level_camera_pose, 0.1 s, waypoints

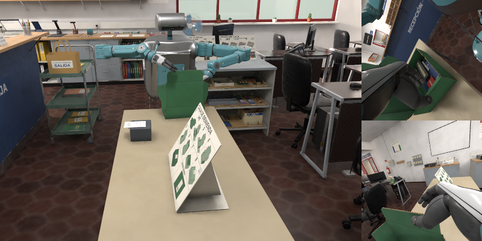R -39 395 1721, 81 57 11, 18 -7 -98, 36, tips 15 22 124, 21 72 125, 4 72 125. L 123 615 1871, 6 94 -34, 98 0 18, 36, tips 15 -21 124, 21 -72 126, 4 -72 125. Base. Camera 715, 0 39 92, 100 0 0
R490599680581557511518493402036t500500500i500500500m500500500 L531654718506594466598500518036t500500500i500500500m500500500 B500500500

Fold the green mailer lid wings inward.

R491600681581557511519493402030t500504500i500497500m500497500 L531656718506594467598500518028t500495500i500505500m500504500
